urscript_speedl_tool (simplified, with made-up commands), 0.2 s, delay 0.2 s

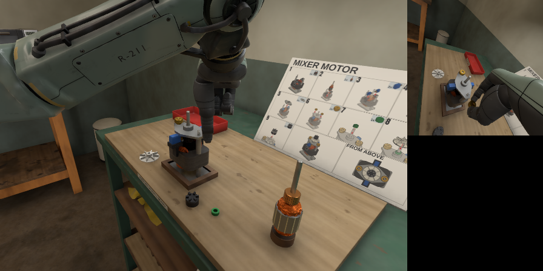R 14 191 421, -1 100 0, 9 0 100, 5, tips 20 39 148, 23 72 150, 9 54 76, -13 52 68. Camera 350, 1 43 90, 100 -2 0

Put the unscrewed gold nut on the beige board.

speedl(in_tool([-0.048, -0.044, 0.093, 0.03, 0.00, 0.70]), a=5)
rq_move(255)
set_thumb([0.000, 0.000, 0.000])
set_index([0.000, 0.000, 0.000])
set_middle([0.000, 0.000, 0.000])
set_ring([0.000, 0.000, 0.000])
